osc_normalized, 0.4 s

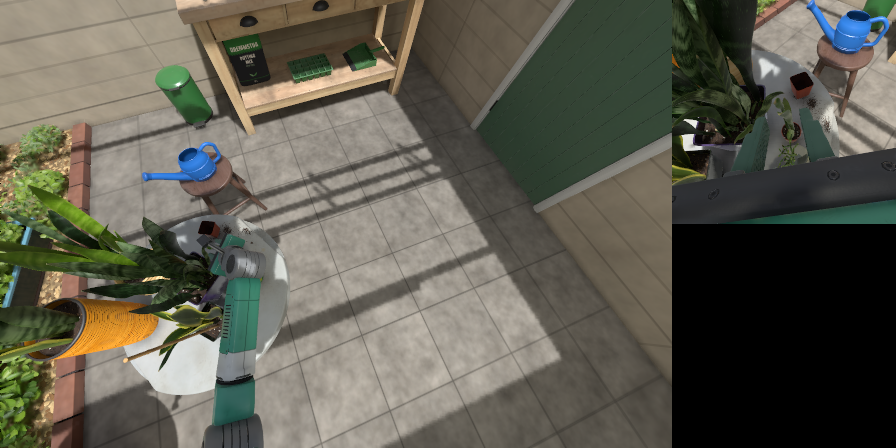R 418 387 845, 31 72 -62, 95 -29 14, 35. Camera 256 3 1527, 36 2 -93, 5 -100 0

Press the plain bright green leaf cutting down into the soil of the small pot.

[0.015, 0.034, -0.035, -0.002, -0.001, 0.020, 0.37]
